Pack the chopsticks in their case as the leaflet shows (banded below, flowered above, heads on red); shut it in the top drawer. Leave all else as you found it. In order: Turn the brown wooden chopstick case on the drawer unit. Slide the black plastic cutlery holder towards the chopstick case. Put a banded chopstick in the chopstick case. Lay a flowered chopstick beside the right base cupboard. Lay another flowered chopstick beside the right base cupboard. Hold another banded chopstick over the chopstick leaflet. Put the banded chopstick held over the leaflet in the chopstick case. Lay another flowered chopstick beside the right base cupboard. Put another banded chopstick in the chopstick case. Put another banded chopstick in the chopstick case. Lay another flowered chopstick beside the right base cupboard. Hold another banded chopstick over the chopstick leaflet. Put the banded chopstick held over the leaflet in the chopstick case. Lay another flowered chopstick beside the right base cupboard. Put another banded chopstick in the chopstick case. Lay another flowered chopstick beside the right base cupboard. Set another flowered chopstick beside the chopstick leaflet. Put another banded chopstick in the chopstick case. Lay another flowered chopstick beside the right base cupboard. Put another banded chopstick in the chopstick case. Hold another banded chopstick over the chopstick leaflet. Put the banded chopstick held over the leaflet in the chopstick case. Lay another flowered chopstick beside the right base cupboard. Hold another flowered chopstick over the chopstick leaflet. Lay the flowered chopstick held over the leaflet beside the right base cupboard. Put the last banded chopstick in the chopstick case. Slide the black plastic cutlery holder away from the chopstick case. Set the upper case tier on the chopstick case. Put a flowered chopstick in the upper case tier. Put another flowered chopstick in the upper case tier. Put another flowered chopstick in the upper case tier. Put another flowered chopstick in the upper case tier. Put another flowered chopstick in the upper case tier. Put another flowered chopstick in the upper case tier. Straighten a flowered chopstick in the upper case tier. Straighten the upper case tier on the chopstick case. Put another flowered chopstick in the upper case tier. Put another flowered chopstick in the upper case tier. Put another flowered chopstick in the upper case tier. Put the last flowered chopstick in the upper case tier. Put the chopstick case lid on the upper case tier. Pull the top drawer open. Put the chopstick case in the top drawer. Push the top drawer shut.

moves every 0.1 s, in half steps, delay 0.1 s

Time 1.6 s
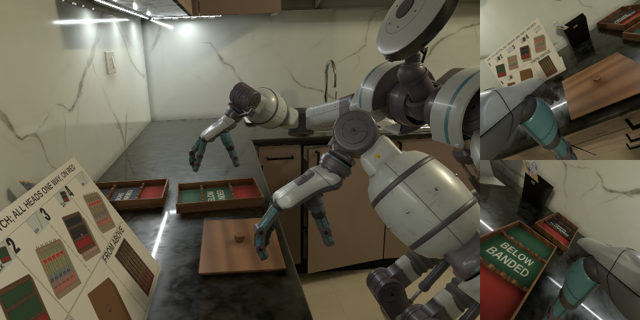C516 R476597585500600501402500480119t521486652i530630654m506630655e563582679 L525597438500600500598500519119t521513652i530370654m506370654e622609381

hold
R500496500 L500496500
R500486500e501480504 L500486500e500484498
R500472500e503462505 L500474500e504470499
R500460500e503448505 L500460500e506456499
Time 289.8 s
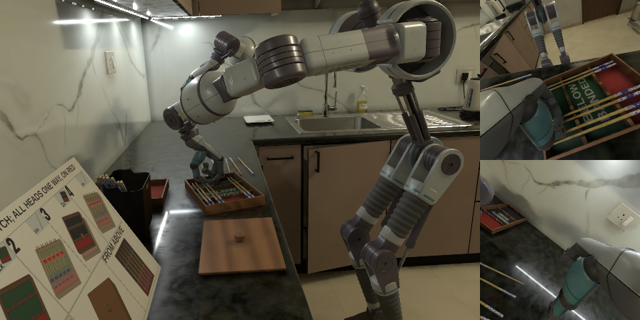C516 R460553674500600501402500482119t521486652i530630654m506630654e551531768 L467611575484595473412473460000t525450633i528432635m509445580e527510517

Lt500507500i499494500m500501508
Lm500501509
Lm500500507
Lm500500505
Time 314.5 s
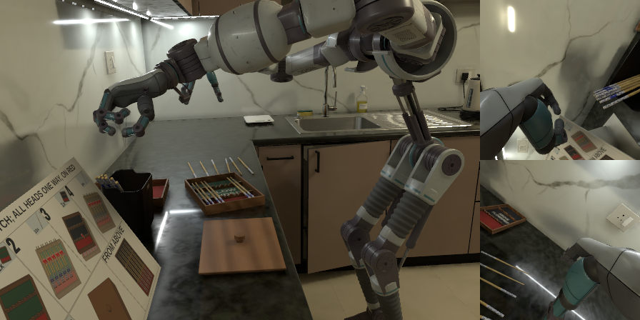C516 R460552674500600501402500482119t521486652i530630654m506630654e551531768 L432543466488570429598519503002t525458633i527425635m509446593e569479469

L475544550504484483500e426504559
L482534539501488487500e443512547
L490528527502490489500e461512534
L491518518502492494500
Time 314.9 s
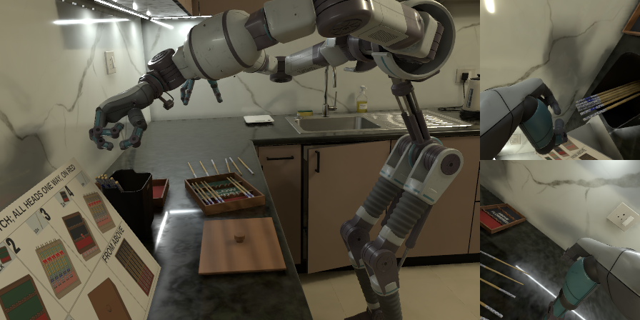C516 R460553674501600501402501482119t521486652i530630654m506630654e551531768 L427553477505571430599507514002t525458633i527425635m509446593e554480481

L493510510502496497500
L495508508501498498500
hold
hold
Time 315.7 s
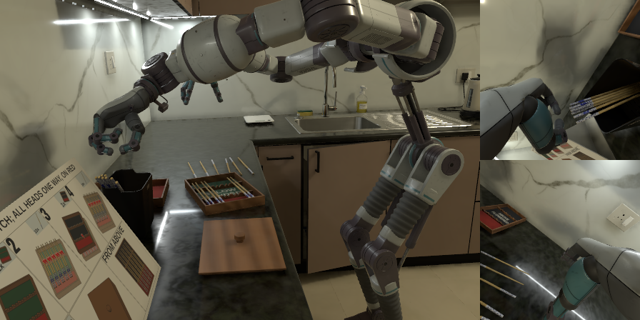C516 R460553674500600501402500482119t521486652i530630654m506630654e551531768 L425556480509572431598504518002t525458633i527425635m509446593e550481485

L516524498497530527500t500499500i500501500m500499500
L514522497499532528500
L513524499499532528500e560526448
L510524499499530528500
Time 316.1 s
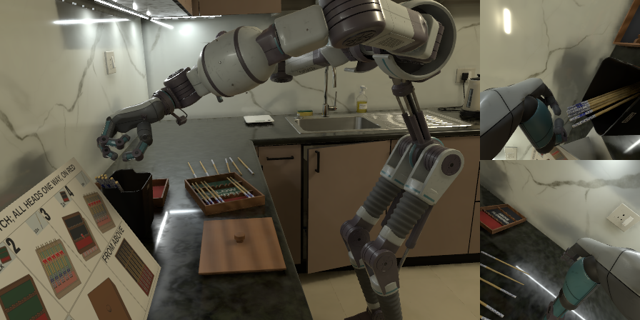C516 R460553674500600501402500482119t521486652i530630654m506630654e551531768 L427560480482570431597522497001t525457633i527426635m509445593e560485475

L509526501497530527500
L511528498497532527500
L511524498499532528500
L512524496499532528500
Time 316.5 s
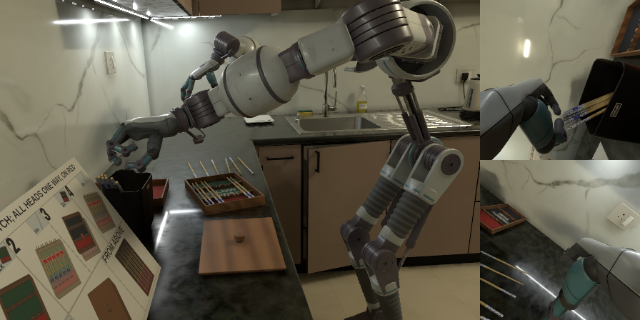C516 R460553674500600501402500482119t521486652i530630654m506630654e551531768 L427565480455563436589539477001t525457633i527426635m509445593e571493466

L511526498499532528500
L509528497499532528500e546562477
L508526495498532529500
L508526495498532529500
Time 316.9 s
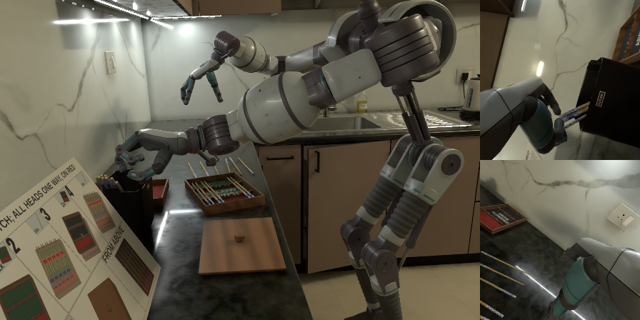C516 R460553674500600501402500482119t521486652i530630654m506630654e551531768 L428569480432552448573554459001t525457633i527426635m509445593e581505460

L507528493497530527500
L503526492498526522500
L492522490499518513500
L482518491
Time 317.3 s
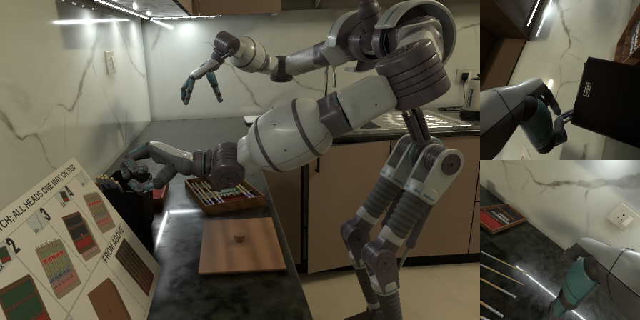C516 R460553674500600501402500482119t521486652i530630654m506630654e551531768 L429574479416538461554564446001t525457633i527426635m509445593e587516458

L476514489501502503500
L479516489
L487508491
hold
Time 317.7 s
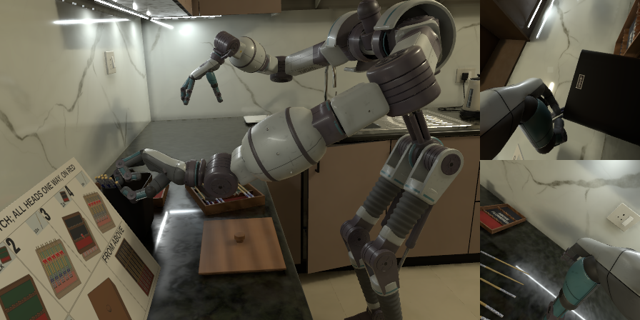C516 R460553674500600501402500482119t521486652i530630654m506630654e551531768 L424577477415537463552565445001t525457633i527426635m509445593e584520460

L499498497
hold
Lt500499500i500502500
Lt499496500i500505500
hold
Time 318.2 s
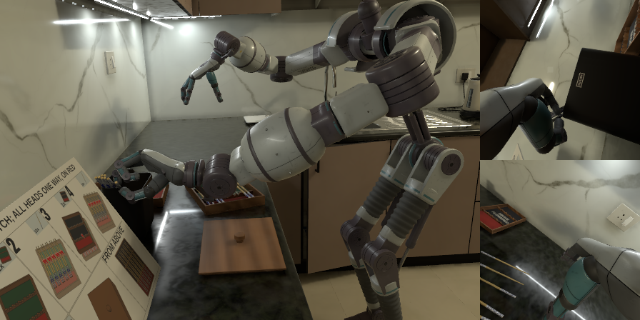C516 R460553674500600501402500482119t521486652i530630654m506630654e551531768 L424577477415537463552565445001t525457633i527426635m509445593e583520461

Lt500496500i501505500
Lt500496500i500500499
Lt500500499i500502499
Lt500498498i500503498m500501496
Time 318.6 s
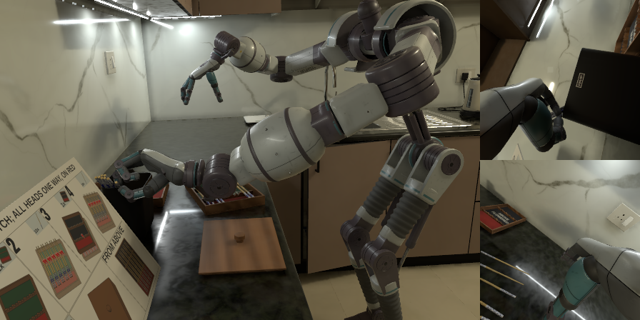C516 R460553674500600501402500482119t521486652i530630654m506630654e551531768 L424577477415537463552565445000t524453633i527430636m509445593e583520461

Lt501499498i501504498
Lt501498499m500501496
Lm500500496
Lm500500496
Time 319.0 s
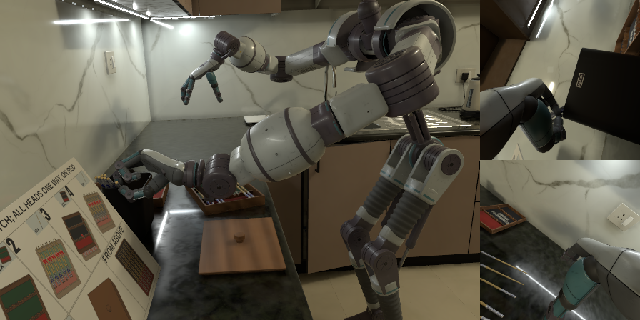C516 R460553674500600501402500482119t521486652i530630654m506630654e551531768 L424577477415537463552565445000t524453632i527431635m509446589e583520461

Li500503499m500500496
Lm500500496
Lm500500498
Lt500499500i500501500m500500501
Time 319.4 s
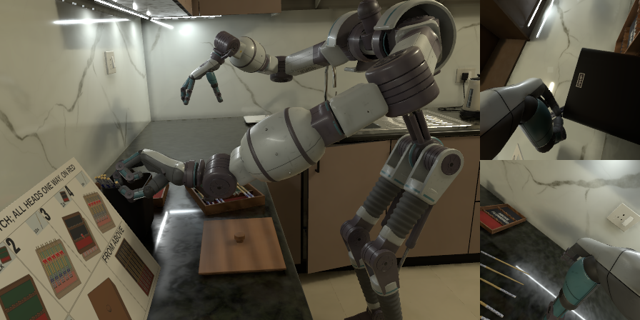C516 R460553674500600501402500482119t521486652i530630654m506630654e551531768 L424577477415537463552565445000t524453633i527431635m509446584e583520461

Lt500501500i500499500
Lm500500502
Lt500501500i500499500
Lt500502500i500499500
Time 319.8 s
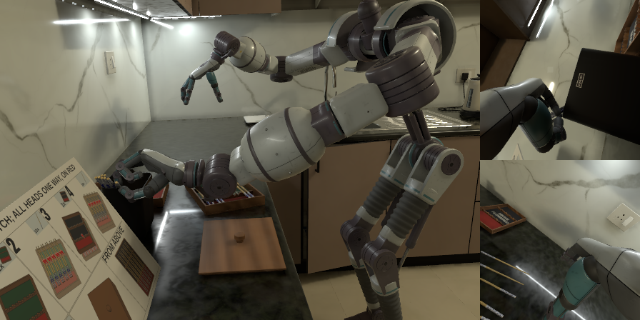C516 R460553674500600501402500482119t521486652i530630654m506630654e551531768 L424577477415537463552565445000t524454633i527430635m509446585e583520461

Li500498500
Li500498499
hold
Li500499500m500500503
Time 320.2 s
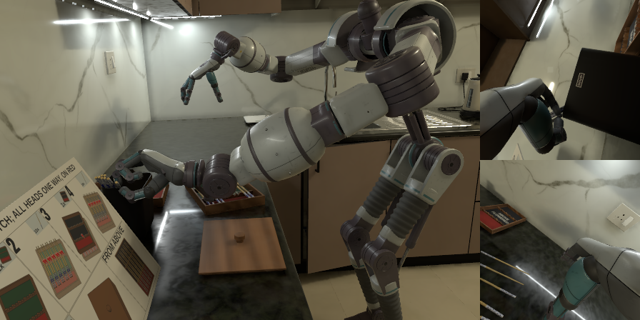C516 R460553674500600501402500482119t521486652i530630654m506630654e551531768 L424577477415537463552565445000t524456633i527428635m509446586e583520461

Lm500500505
L502500501m500500506
L503498502
L503498502t500501500
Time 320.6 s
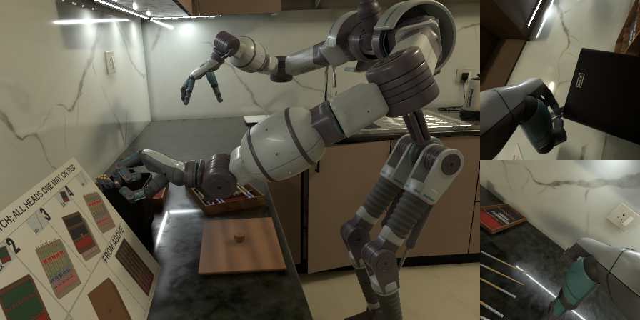C516 R460553674500600501402500482119t521486652i530630654m506630654e551531768 L424577477415537463552565445000t524456633i527427635m509446591e583520461

Lm500500501
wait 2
Lt500497500i500503500
Lt500495500i500505500
hold
Lt500496500i500505500
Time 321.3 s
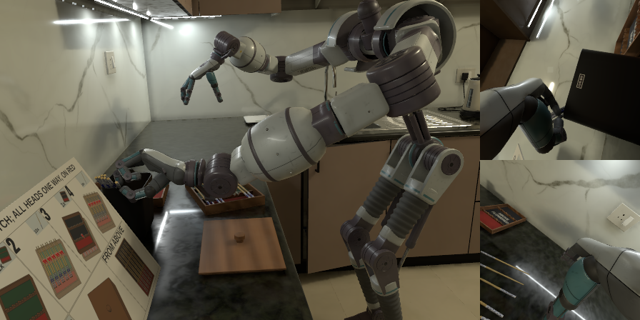C516 R460553674500600501402500482119t521486652i530630654m506630654e551531768 L424577477415537463552565445000t524455633i527429635m509446592e584520461

Lt500501500i500501500
Lt500500499i500502498m500500499
Lt501498499i501503498m500500496
hold
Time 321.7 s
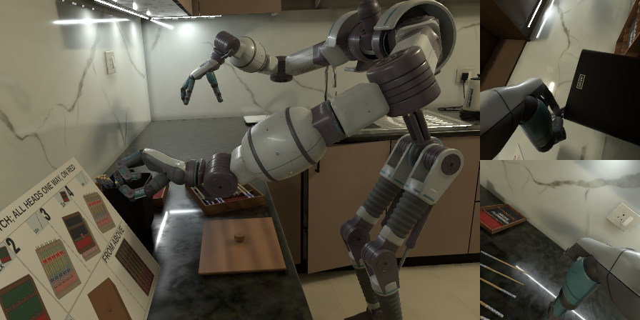C516 R460553674500600501402500482119t521486652i530630654m506630654e551531768 L424577477415537463552565445000t524453633i527431636m509446592e584520461

Lm500500496
Lm500500496
Lt500497499i500503499m500500496
Lm500500496
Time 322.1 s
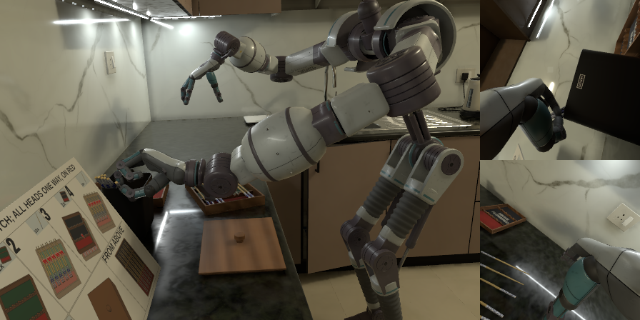C516 R460553674500600501402500482119t521486652i530630654m506630654e551531768 L424577477415537463552565445000t524453633i528432635m509446587e584520461

Lm500500496
L500498496e498492499
L501490487m500499498
L503482481
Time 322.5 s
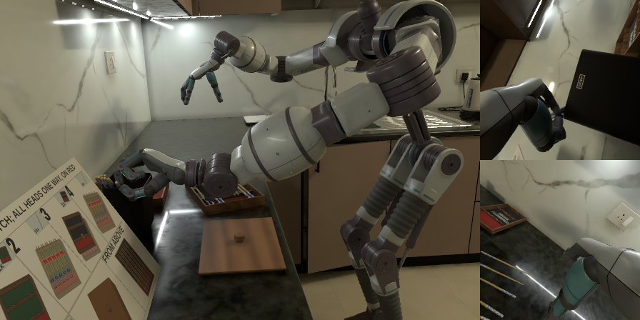C516 R460553674500600501402500482119t521486652i530630654m506630654e551531768 L424577477415537463552565445000t524452633i527432636m509446582e584519460

L504480479
L502474475
L502464463499496497500
L503454452500494493500
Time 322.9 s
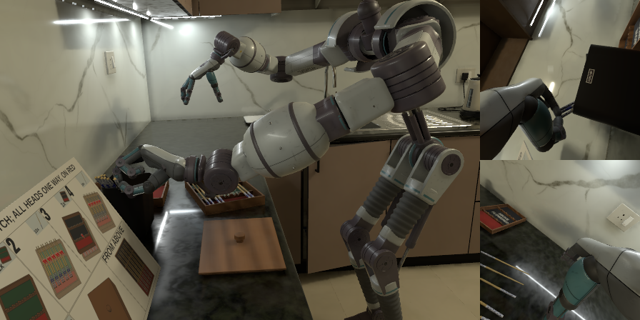C516 R460553674500600501402500482119t521486652i530630654m506630654e551531768 L425572473415537463552565445000t524452633i527432636m509445581e586517459

L503448447501494491500e520466487
L503450452500494493500e517468489
L504458457500494496500e515474491
L503472469500496496500
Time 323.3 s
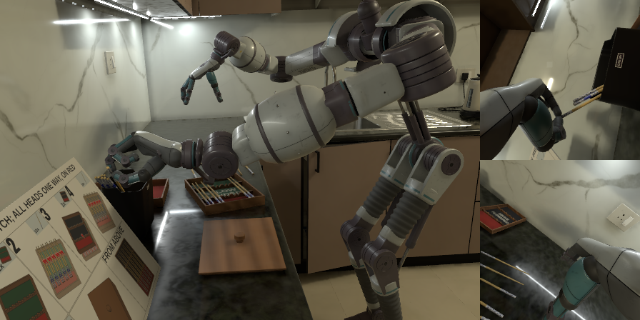C516 R460553674500600501402500482119t521486652i530630654m506630654e551531768 L426562462418541459558563448000t524452633i527432636m509445581e590511457

L501478477500498496500
L499484483499498497500
L499490490
L500494496
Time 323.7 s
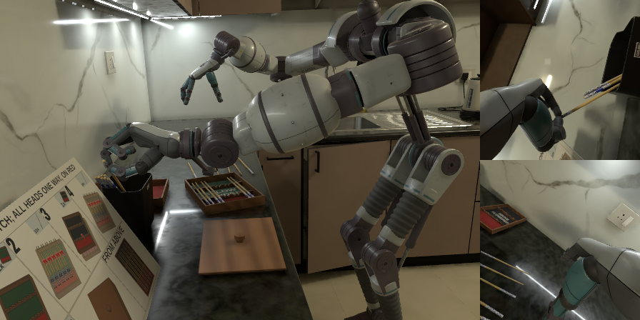C516 R460553674500600501402500482119t521486652i530630654m506630654e551531768 L426558457420543458560561449000t524452633i527432636m509445581e592509456

hold
hold
hold
L500472474500496496500
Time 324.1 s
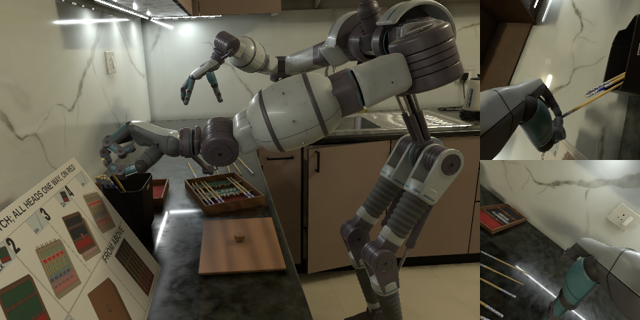C516 R460553674500600501402500482119t521486652i530630654m506630654e551531768 L426557456421543457561561449000t524452633i527432636m509445581e592508455

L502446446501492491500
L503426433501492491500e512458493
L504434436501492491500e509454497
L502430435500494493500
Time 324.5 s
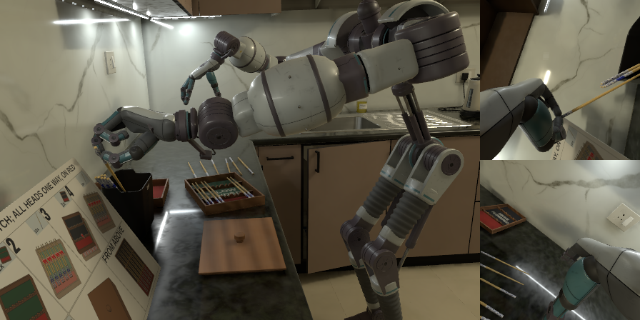C516 R460553674500600501402500482119t521486652i530630654m506630654e551531768 L427546446425547454566558452000t524452633i527432636m509445581e594504454

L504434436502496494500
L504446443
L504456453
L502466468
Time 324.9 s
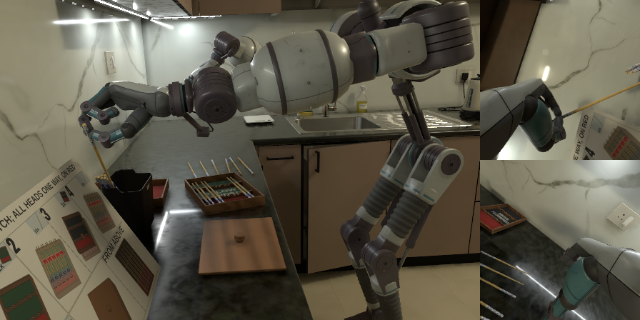C516 R460553674500600501402501482119t521486652i530630654m506630654e551531768 L427534434428550453569556454000t524452633i527432636m509445581e596499454

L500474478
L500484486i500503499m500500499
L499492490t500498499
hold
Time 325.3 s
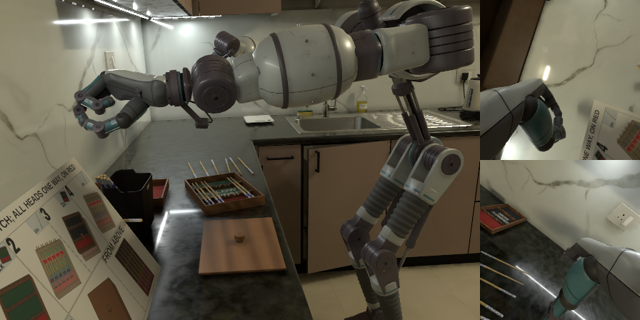C516 R460553674500600501402500482119t521486652i530630654m506630654e551531768 L428529429428550453569556454000t524451632i528434635m509445581e597500453

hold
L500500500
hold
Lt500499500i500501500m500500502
